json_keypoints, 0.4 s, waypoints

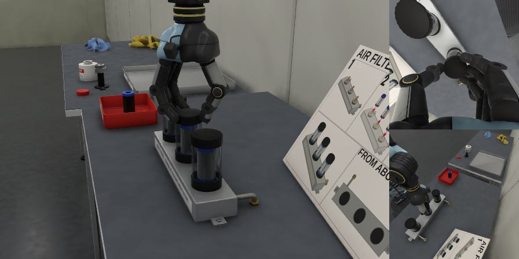R 703 -2 149, 0 0 -100, -89 46 0, 49, tips 0 -34 175, 30 22 176, 0 38 178, -30 24 177. Camera 655 -829 425, 6 93 -36, 100 -7 0
{"arm": {"points": [702.9, -2.1, 268.9, 733.2, -17.9, 148.8, 672.0, 14.1, 149.0], "thumb": [0.0, -34.0, 175.4], "index": [30.3, 21.7, 176.4], "middle": [0.0, 38.5, 178.3], "ring": [-30.3, 24.1, 176.6]}}

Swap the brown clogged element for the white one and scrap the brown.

{"arm": {"points": [700.8, -1.7, 267.7, 708.8, -27.7, 147.7, 694.2, 24.7, 147.7], "thumb": [0.0, -9.4, 167.7], "index": [30.3, 16.6, 175.2], "middle": [0.0, 17.2, 173.4], "ring": [-30.3, 17.1, 174.9]}}
